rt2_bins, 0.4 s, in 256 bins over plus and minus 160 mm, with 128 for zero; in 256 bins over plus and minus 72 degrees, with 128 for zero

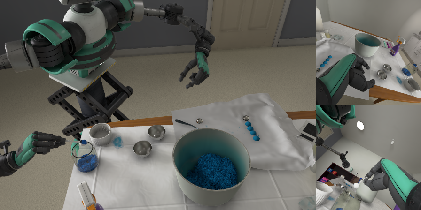R 250 -422 156, 62 70 -35, 24 26 94, 0, tips 16 40 124, 17 50 125, 6 45 63, -10 43 56, -22 42 51. L 510 12 186, -46 -64 -61, -82 58 1, 22, tips 15 -21 124, 15 -73 126, 7 -43 74, -10 -40 66, -22 -39 60. Camera 805 -731 763, -38 65 -66, 89 46 -5

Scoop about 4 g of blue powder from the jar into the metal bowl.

0 128 128 129 129 127 128 255 128 128 128 128 128 128 128 128 128 128 128 128 128 128 128 128 128 128 128 128 128 196 128 128 128 128 128 128 128 128 128 128 128 128 128 128 128
